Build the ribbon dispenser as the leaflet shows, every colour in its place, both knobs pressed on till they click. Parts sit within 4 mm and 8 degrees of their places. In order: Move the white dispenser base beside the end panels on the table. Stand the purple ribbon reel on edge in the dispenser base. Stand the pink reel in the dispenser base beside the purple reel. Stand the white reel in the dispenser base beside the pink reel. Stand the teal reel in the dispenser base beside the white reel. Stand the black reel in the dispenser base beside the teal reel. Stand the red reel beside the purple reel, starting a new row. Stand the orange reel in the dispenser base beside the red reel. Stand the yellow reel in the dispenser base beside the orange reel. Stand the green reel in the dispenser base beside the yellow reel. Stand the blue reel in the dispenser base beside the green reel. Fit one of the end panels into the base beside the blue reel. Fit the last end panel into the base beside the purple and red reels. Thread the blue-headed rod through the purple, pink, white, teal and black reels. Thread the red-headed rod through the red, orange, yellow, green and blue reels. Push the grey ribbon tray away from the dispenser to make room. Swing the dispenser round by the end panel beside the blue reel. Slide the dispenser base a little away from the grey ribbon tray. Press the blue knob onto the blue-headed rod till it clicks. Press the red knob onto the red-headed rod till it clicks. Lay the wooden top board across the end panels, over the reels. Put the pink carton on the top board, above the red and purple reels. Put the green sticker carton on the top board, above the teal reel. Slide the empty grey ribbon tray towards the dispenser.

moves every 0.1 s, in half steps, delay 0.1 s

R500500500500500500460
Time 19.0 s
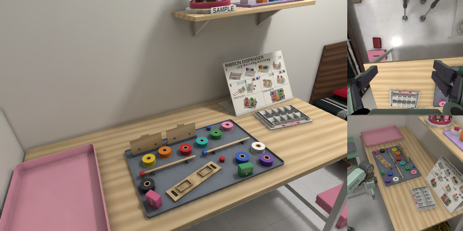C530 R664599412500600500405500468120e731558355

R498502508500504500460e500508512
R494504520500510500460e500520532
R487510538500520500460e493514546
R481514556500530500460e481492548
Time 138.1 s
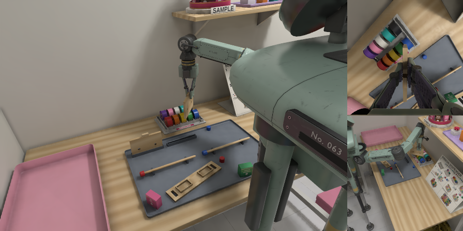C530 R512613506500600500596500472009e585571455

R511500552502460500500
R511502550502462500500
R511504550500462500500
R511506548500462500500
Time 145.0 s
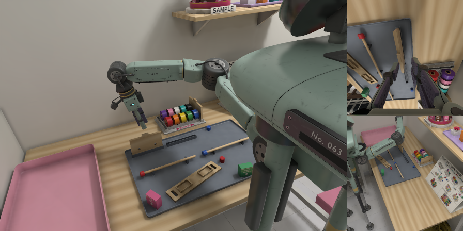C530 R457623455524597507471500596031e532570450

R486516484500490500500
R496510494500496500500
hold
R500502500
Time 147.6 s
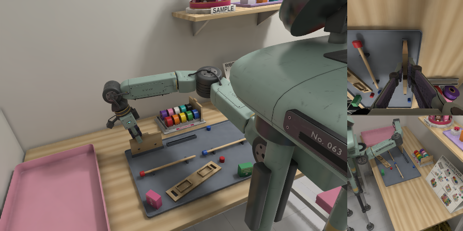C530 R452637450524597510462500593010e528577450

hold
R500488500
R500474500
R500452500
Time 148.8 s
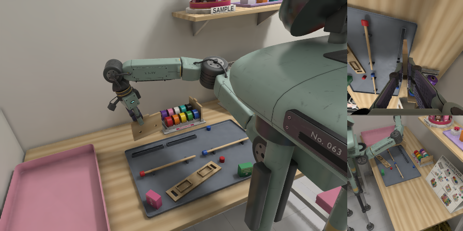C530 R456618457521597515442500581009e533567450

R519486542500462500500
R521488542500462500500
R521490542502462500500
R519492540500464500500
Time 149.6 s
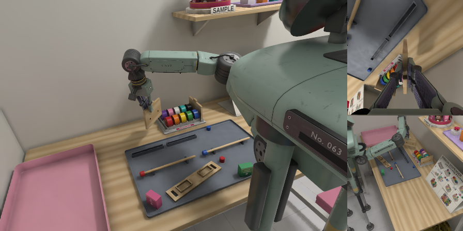C530 R465614475510597524407500538009e548566454

R519498542502462500500
R521500542500462500500
R521502540500462500500
R521504542500462500500
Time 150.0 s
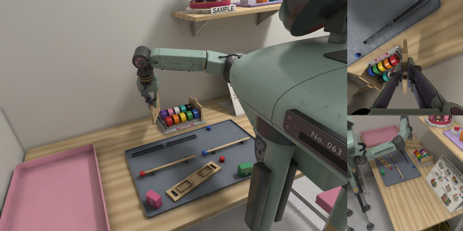C530 R469613484503597526401500510009e556568456

R519506540502462500500
R521506542502462500500
R519508540500462500500
R518522536500466500500
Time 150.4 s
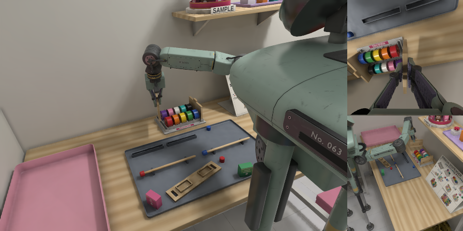C530 R473615493495596526402500482009e563570457

R516536528500472500500
R510552518500482500500
R506560510500492500500
R502550504
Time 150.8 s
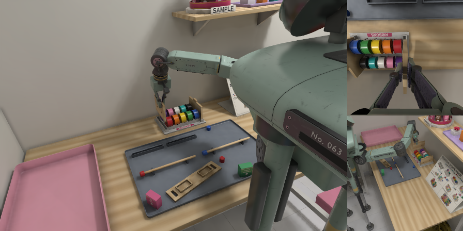C530 R476622499490597524407500462009e568576459

R500532500
hold
R500504498
hold
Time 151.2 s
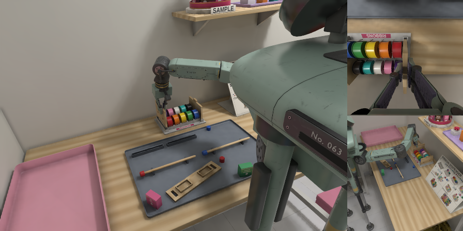C530 R477629499490597524408500462009e569579459

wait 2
R500502500500498500500
R498508500
R498514498
R500518498
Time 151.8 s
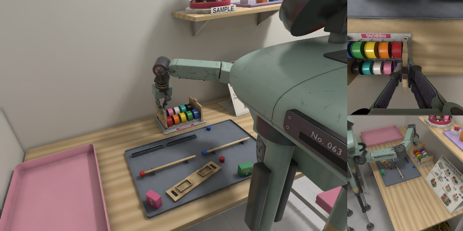C530 R476630499490597524408500461009e569580459

R500514498
R500510500
hold
hold
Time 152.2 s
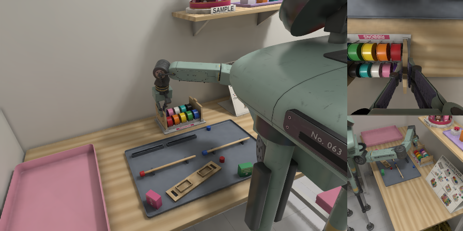C530 R476633499490597524408500461009e569581460

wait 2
R500502500
R500506500
R500510500
R500510500
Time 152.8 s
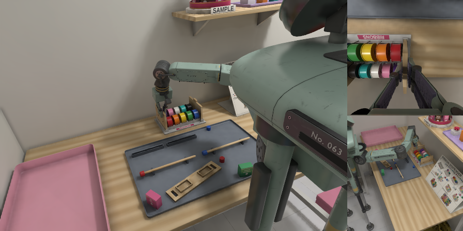C530 R476634499490597524408500461009e569582460

R500508500
R500508500500500500512
hold
hold
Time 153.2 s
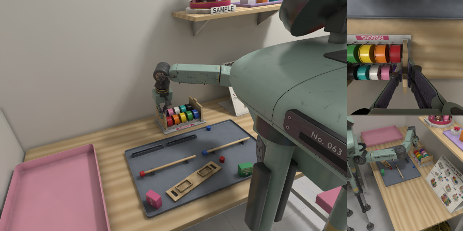C530 R476636499490597524408500461010e569582460

hold
hold
hold
R500488500
R500474498
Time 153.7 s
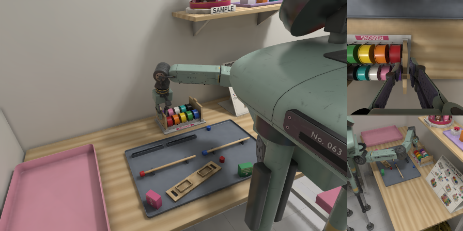C530 R476636499490597524408500461022e569583460

R504456496500504500500
R508448490500508500516
R518456478500518500500e510482496
R526474466500526500500e518486496
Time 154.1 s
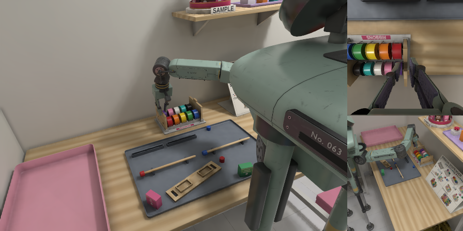C530 R478627498491597524406500465023e570578459

R535488458500534500500
R539496453500538500500
R541502449498540498500
R541504451498540498500
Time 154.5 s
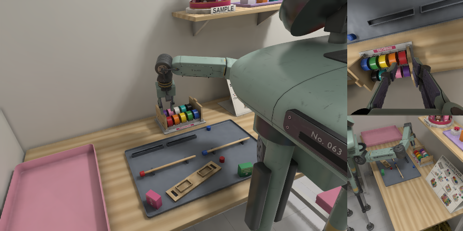C530 R484625490496596526401500486038e575575458

R541504451500540500500
R541506451500538500500
R541508449498540500500
R539510449498540500500
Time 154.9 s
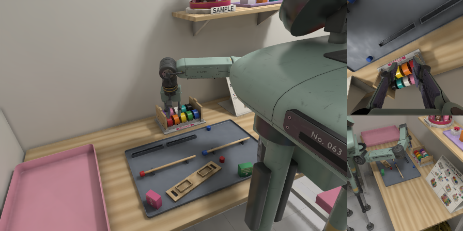C530 R493625479503596527401499514038e581572457

R539510451498540498500
R541512449498540498500
R541514451498540500500
R541516451500540500500
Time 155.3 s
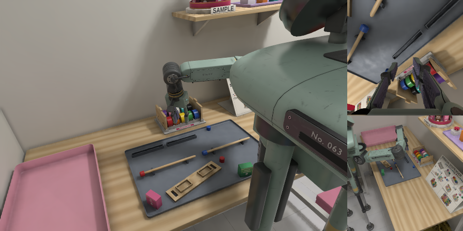C530 R501628468511596524409500542038e585570455

R541518449500540500500
R541520449498540498500
R539520451498540500500
R539520451498540500500
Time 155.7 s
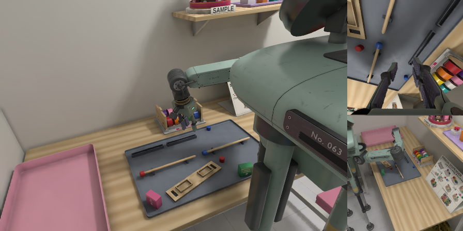C530 R510631458517596520426499567038e589569454

R541522449498540500500
R539524451500538498500e520508496
R535530452500534498500e516510498
R529532462498528500500
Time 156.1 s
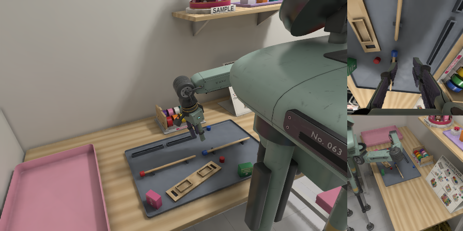C530 R518636447522596514448499585038e594569452

R518528476498520500500
R510520488498510500500
R502510496500504500500
hold
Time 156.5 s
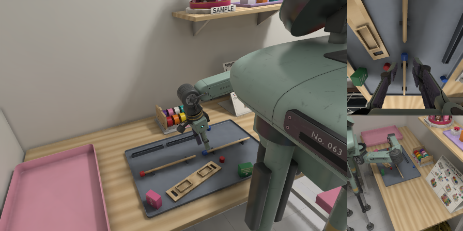C530 R523642442524597510461500592038e596571452

R500500500
hold
R500500500
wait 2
R500508500
R500516500
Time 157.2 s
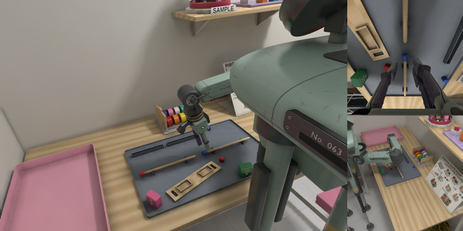C530 R523642441524597510462500592038e596571452

R498528500
R498536500498500500500
R500538498
R500532498
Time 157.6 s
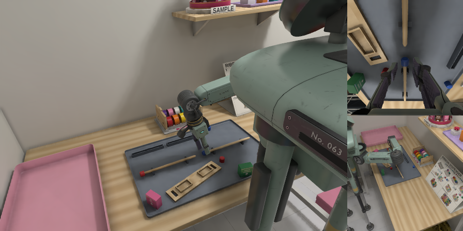C530 R523649441524597510462500592038e595574453

R500524500
R500516500
hold
hold
